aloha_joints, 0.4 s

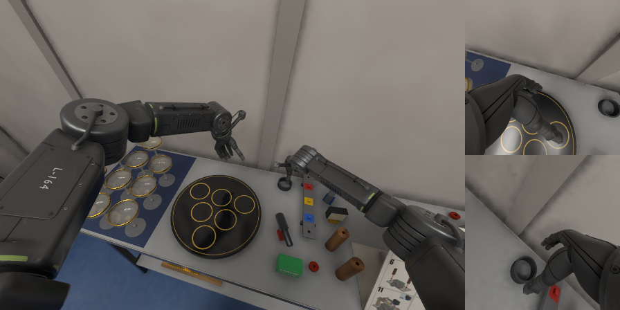R joints 58 28 -71 71 34 -59 55, 652 -158 882, -1 1 -100, 100 -8 -1, 77, tips 13 -6 104, 20 84 105, 5 84 106, -8 34 56, -18 33 50. L joints 95 17 -116 65 101 -55 94, 631 50 979, -21 -56 -80, -67 -52 54, 81, tips 13 10 103, 18 -89 104, 3 -90 105, -11 -90 102, -24 -88 86. Torso joints 793. Base. Camera 137 9 1467, 71 8 -70, 11 -99 0
[1.650, 0.303, -2.023, 1.129, 1.755, -0.957, 1.640, 1.00, 0.013, 0.010, 0.103, 0.018, -0.089, 0.104, 0.003, -0.090, 0.105, -0.011, -0.090, 0.102, -0.024, -0.088, 0.086, 1.011, 0.489, -1.245, 1.240, 0.589, -1.022, 0.954, 0.96, 0.013, -0.006, 0.104, 0.020, 0.084, 0.105, 0.005, 0.084, 0.106, -0.008, 0.034, 0.056, -0.018, 0.033, 0.050, 0.793, 0.000, 0.000, 0.000]

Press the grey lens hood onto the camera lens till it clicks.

[1.649, 0.302, -2.023, 1.128, 1.755, -0.956, 1.640, 1.00, 0.013, 0.010, 0.103, 0.018, -0.089, 0.104, 0.004, -0.089, 0.105, -0.011, -0.090, 0.102, -0.023, -0.087, 0.086, 1.003, 0.485, -1.276, 1.212, 0.575, -0.976, 0.967, 0.96, 0.013, -0.005, 0.104, 0.019, 0.084, 0.105, 0.005, 0.084, 0.105, -0.008, 0.034, 0.056, -0.018, 0.033, 0.049, 0.793, 0.000, 0.000, 0.000]
